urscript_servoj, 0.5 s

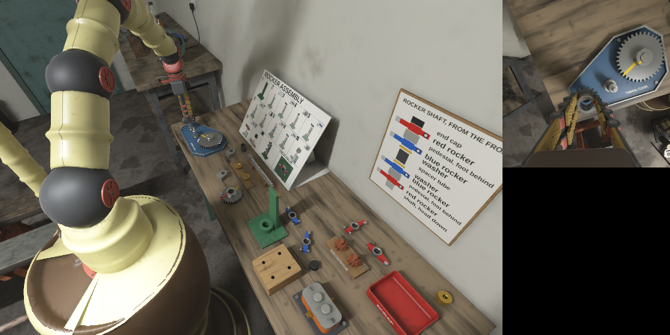R joints -44 47 8 77 0 48 78, 544 497 93, 0 0 -100, -56 -83 0, 34. Torso joints 246. Base. Camera 59 -480 750, 46 54 -70, 71 -70 -7
servoj([-0.7686, 0.8290, 0.1377, 1.3371, 0.0017, 0.8335, 1.3642])
rq_move(189)
set_torso([0.246])
set_base([0.000, 0.000, 0.0000])

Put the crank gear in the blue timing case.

servoj([-0.7694, 0.8463, 0.1439, 1.3278, 0.0016, 0.8189, 1.3647])
rq_move(212)
